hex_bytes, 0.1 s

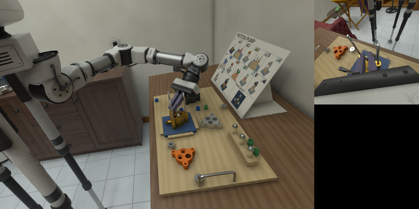R -3 393 608, -64 55 -53, -64 0 77, 10. Base. Camera 504, -9 52 85, 99 17 0

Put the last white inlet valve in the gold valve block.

7F880480C800800800EF1800800800
